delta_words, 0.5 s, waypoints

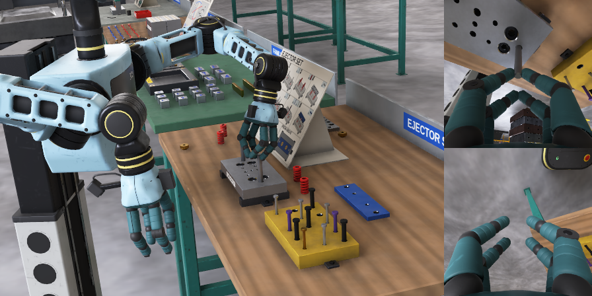R -148 501 958, 14 99 -1, 11 0 99, 22, tips 19 -19 131, 19 19 131, -19 19 131, -19 -20 131. L 37 572 1526, -25 94 -23, 70 1 -71, 6, tips 19 11 130, 19 -11 130, -19 -5 128, -19 7 128. Base. Camera 1521, -3 34 94, 100 8 0

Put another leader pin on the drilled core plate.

R right 0 tipaway 0t500500500i500500500m500500500r500500500 L right 1 down 11 close 6t500491497i500515493m500509496r500491496
